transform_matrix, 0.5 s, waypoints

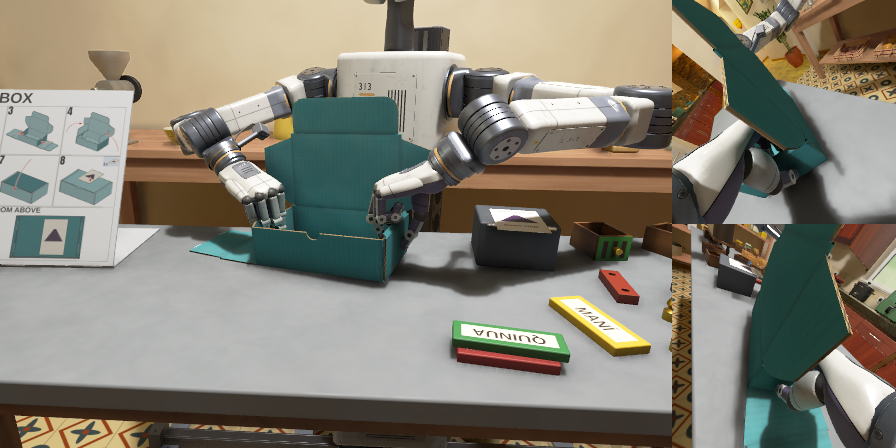R 542 -12 28, -13 24 -96, 31 93 19, 0, tips 13 41 123, 17 51 126, 6 45 63, -10 43 56, -22 42 50. L 520 193 49, 2 -15 -99, -12 98 -16, 14, tips 16 -26 125, 16 -61 124, 6 -49 71, -10 -42 58, -21 -40 54. Base. Camera 1151 444 287, -83 -46 -31, -49 87 1
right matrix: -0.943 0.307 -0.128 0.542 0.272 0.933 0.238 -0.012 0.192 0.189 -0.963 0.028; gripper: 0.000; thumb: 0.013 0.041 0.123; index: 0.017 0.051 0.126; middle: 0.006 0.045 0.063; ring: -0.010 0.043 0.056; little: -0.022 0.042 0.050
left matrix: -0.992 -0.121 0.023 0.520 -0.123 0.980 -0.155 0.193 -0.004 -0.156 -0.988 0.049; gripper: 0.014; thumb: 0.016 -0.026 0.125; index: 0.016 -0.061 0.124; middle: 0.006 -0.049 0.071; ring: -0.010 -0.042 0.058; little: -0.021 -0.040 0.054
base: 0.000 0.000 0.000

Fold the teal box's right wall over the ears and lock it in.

right matrix: -0.942 0.309 -0.130 0.541 0.274 0.933 0.235 -0.012 0.194 0.186 -0.963 0.022; thumb: 0.024 0.067 0.110; index: 0.022 0.027 0.114; little: -0.021 0.041 0.051
left matrix: -0.991 -0.130 0.019 0.518 -0.131 0.976 -0.174 0.197 0.004 -0.175 -0.985 0.048; gripper: 0.000; thumb: 0.017 -0.041 0.121; index: 0.016 -0.060 0.123; middle: 0.006 -0.049 0.068; ring: -0.010 -0.043 0.056; little: -0.021 -0.041 0.052
